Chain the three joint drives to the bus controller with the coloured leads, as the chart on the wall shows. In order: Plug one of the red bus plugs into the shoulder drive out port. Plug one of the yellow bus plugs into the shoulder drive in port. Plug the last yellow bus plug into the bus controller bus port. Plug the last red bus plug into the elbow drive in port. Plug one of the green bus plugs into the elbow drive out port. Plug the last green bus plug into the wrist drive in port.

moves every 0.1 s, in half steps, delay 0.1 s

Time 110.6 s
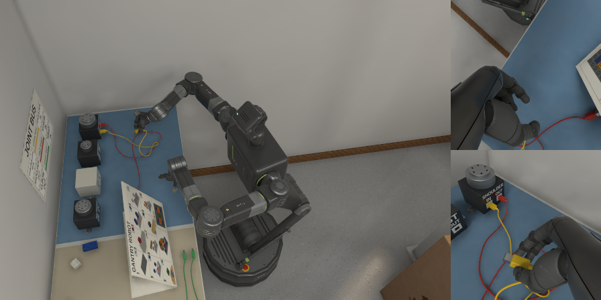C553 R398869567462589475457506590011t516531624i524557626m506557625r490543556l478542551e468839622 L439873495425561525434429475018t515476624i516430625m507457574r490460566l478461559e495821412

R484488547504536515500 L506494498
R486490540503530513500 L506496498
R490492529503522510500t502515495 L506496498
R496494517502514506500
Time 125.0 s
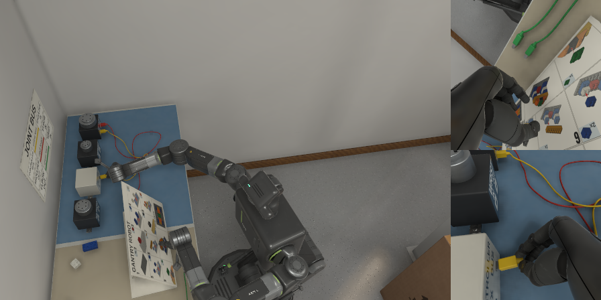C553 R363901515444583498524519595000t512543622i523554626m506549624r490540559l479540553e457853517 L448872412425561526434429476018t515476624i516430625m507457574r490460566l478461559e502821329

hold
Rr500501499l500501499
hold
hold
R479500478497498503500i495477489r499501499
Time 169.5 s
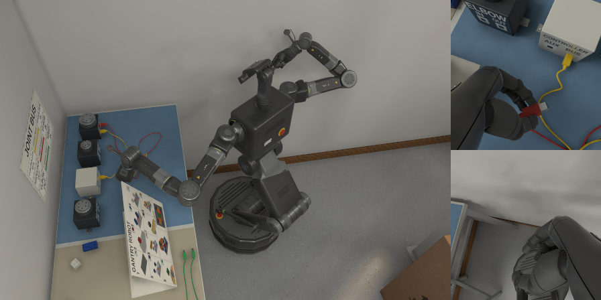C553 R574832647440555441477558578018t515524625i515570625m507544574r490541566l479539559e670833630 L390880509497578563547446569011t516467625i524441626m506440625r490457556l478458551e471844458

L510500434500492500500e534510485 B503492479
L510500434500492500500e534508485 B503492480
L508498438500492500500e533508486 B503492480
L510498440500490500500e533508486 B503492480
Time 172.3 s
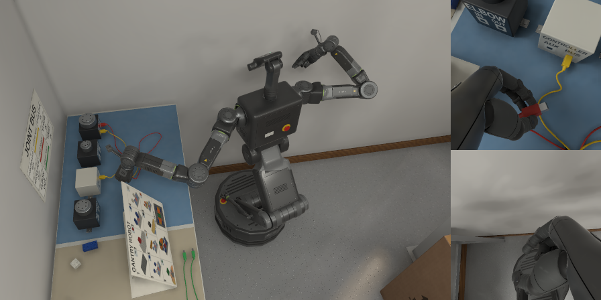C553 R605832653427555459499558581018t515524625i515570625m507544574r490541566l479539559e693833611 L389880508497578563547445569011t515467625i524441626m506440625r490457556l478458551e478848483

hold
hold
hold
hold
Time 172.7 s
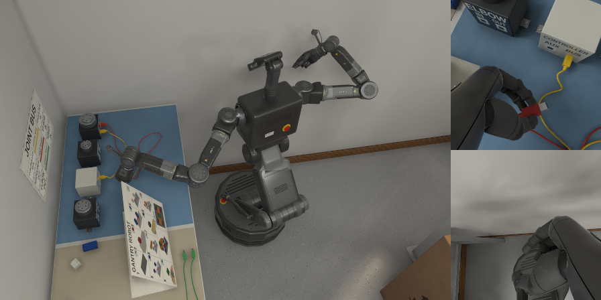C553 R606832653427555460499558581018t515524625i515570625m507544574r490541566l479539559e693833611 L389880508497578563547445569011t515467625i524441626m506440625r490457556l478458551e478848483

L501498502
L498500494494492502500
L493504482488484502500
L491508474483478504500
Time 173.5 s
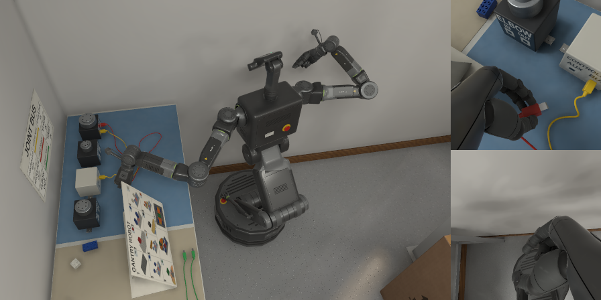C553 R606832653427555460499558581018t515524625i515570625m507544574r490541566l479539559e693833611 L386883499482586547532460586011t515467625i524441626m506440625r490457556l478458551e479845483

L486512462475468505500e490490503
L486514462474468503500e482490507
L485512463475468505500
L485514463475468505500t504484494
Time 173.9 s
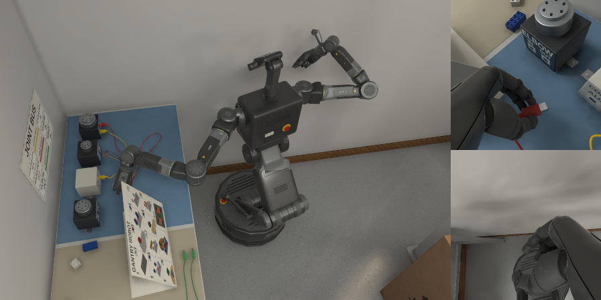C553 R606832653427555460499558581018t515524625i515570625m507544574r490541566l479539559e693833610 L382886490471592527513476596011t515467625i524441626m506440625r490457556l478458551e477843483

L485512460475468505500
L485516460476468502500
L484518456477468504500
L486522449478472505500
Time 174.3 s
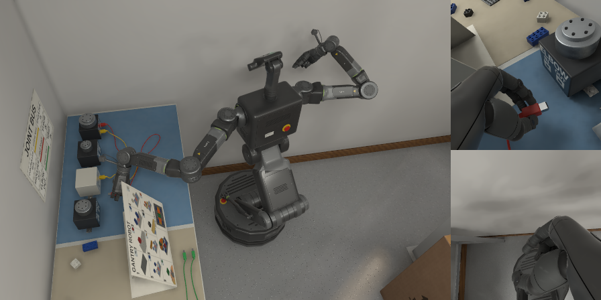C553 R606832653427555460499558581018t515524625i515570625m507544574r490541566l479539559e693833611 L379890481465594505492492599011t516467624i525441626m506440625r490457556l478458551e471841486

L489526444483478504500e483506511
L495530441488488502500e490514506
L499530446496494501500
L503528451
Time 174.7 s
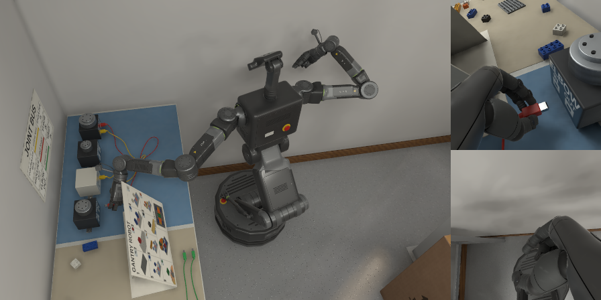C553 R605832653427555460499558581018t515524625i515570625m507544574r490541566l479539559e693833610 L377896469464593491479502598011t516467624i525441626m506440625r490457556l478458551e467842489

L502522459
L502512475
L501504492
hold
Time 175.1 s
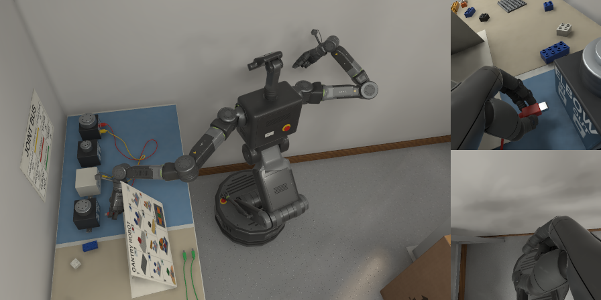C553 R605832653427555460499558581018t515524625i515570625m507544574r490541566l479539559e693833610 L377900461463593491478501598011t516467624i525441626m506441625r490457556l478458551e467843489

hold
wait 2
Lt502484495i497510497
L501496507
hold
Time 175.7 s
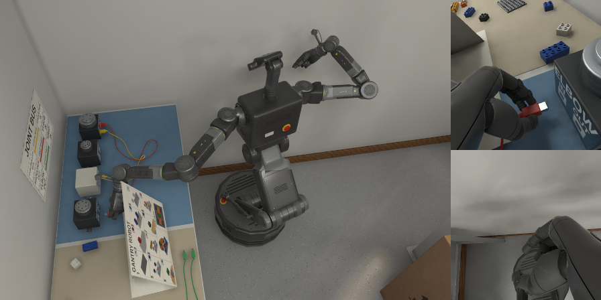C553 R605832653427555460499558581018t515524625i515570625m507544574r490541566l479539559e693833610 L377900461463593490478501598011t516467624i524441626m506441625r490457556l478458551e467843489

hold
hold
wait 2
L486498493496502498500
L475500482495504497500
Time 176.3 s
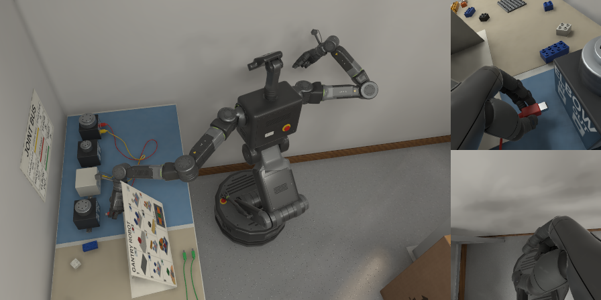C553 R605832653427555460499558581018t515524625i515570625m507544574r490541566l479539559e693833610 L377900462463593490478502598011t516467624i523441626m506441625r490457556l478458551e467843489

L470500483495502497500
L475498489e479510518
L481496495e486508514
L486496499
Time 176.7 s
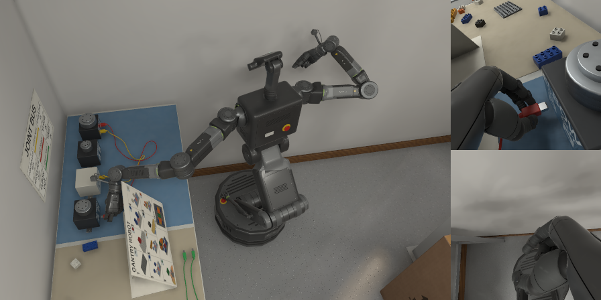C553 R605832653427555460499558581018t515524625i515570625m507544574r490541566l479539559e693833610 L372901459465593488480505598011t516467624i523441626m506441625r490457556l478458551e461843493

L489496499
L490498501
L491498502
L495496504498502501500
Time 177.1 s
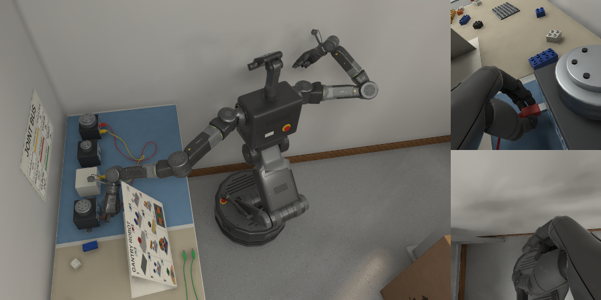C553 R606832653427555460499558581018t515524625i515570625m507544574r490541566l479539559e693833610 L369901458465593488480505598011t515467624i523441626m506440625r490457556l478458551e459844495

hold
hold
hold
L493498504500500503500
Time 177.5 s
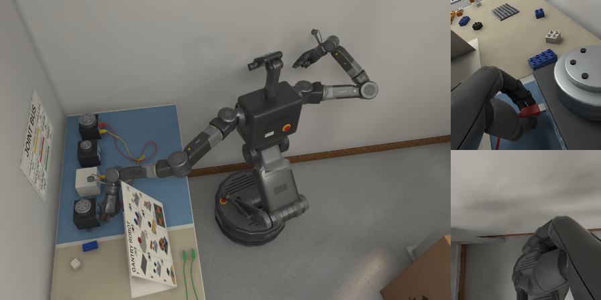C553 R606832653427555460499558581018t515524625i515570625m507544574r490541566l479539559e693833610 L369900458465593488480505598011t515467624i523441626m506441625r490457556l478458551e459844495

L488498502498500504500
hold
hold
hold
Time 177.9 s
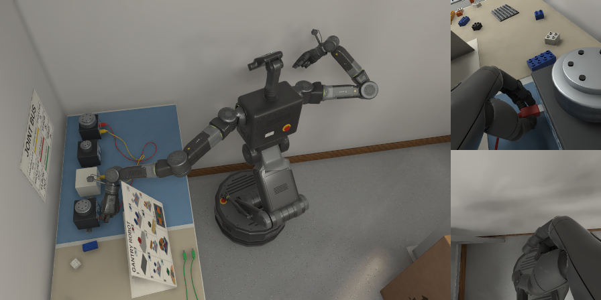C553 R606832653427555460499558581018t515524625i515570625m507544574r490541566l479539559e693833610 L368901457464592487480506598011t514467624i523441626m506440625r490457556l478458551e458844496

hold
L498498504t502492498i500505498m500503499
L500496503t500499500i500501500m500501500
L503496503t500501500i500499500m500499500
L505496503t500501500i499498500m500498500
L508498504504494505500t500502500i499498500m500497500
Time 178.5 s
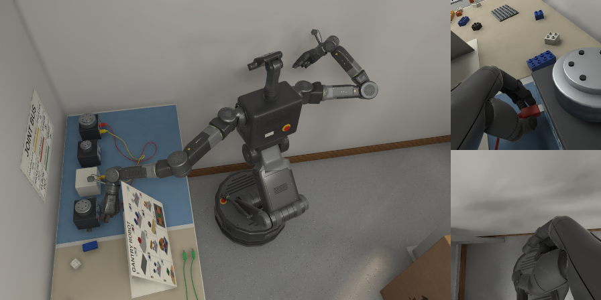C553 R605832653427555460499558581018t515524625i515570625m507544574r490541566l479539559e693833610 L369900457463592487480506598014t513469625i523440626m506439625r490457556l478458551e458844495

L514500504507486512500t500503500i500497500m500497500
L518500506513480518500
L522502508515476524500t501501500i500496500r500502502l500501502
L522502508518472524500i500498499r500501504l500501503e531520482
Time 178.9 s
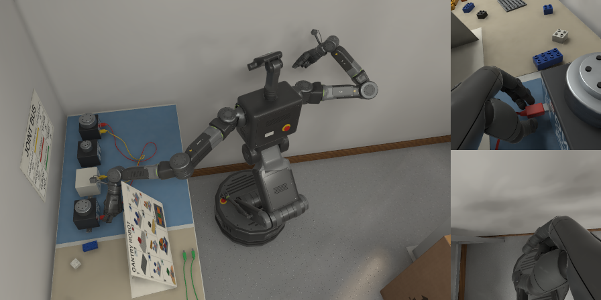C553 R605832653427555460499558581018t515524625i515570625m507544574r490541566l479539559e693833610 L371901458457589489470498596020t513471625i523437626m506436625r490457556l478458551e461844493

L520502509516472523500i501499499r500503505l500502504
L518502509514478520500r500501506l501502505
L515502506510484515500r500500504l500501503
L508500504505490509500r500500504l500500503
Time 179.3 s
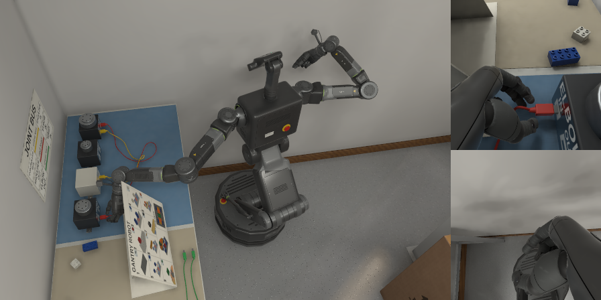C553 R605832653427555460499558581018t515524625i515570625m507544574r490541566l479539559e693833611 L374902459445583489456482588021t514471625i524435625m506436625r490460562l478460556e466848490

Li500501500l500500502
Lr500500502
Lr500500502l501500501
Ll501500501
L500496503t501494500i500505500m500505500l501501501
hold
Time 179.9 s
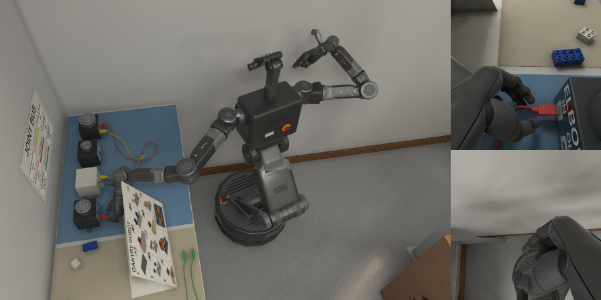C553 R605832653427555460499558581018t515524625i515570625m507544574r490541566l479539559e693833611 L375902459444582489454480586020t514471625i524436625m506436625r490460566l479460559e468848489

Li500505500m500505500
L498498501t500495500i500505500m500505500
L497498503t500495500i500505500m500505500
L497496503t500495500i500505500m500505500
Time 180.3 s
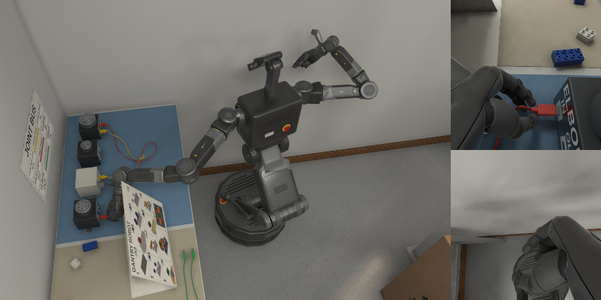C553 R605832653427555460499558581018t515524625i515570625m507544574r490541566l479539559e693833611 L375902459444582489454480586008t515465625i524442626m506442625r490460566l479461559e467848489

L497496503t500495500i500503500m500505500
Lt501493497i499505498m500503498
L497498503t503480491i497511495m499508495r500500497l500499498
L496498501t505469483i496518491m499513491l501500497
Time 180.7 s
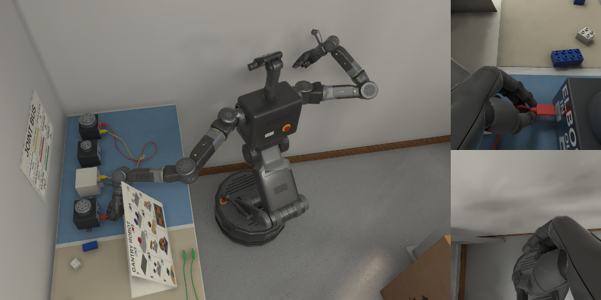C553 R606832653427555460499558581018t515524625i515570625m507544574r490541566l479539559e693833611 L374902459444582489454480586000t515461625i524444626m506448625r490460566l479461559e467848490

Lt505464480i495522490m499515491r500500497
L495496504t505466482m500513493r500500497l501500498
L490496506500500500500i493520492r500500497l500500498
L484496508500496500500t505471483l500500498
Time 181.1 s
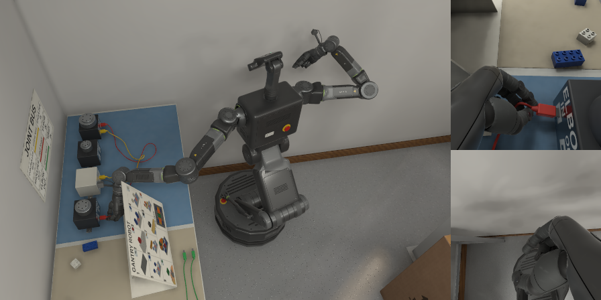C553 R606832653427555460499558581018t515524625i515570625m507544574r490541566l479539559e693833611 L374902458444582488453480586000t515453622i525446625m505452622r490460563l479461556e467848490

L479494509501492502500i495519491r500500497l500500498
L475494511501492502500
L472494510500492503500r500499497l500499498
L466494513500494503500
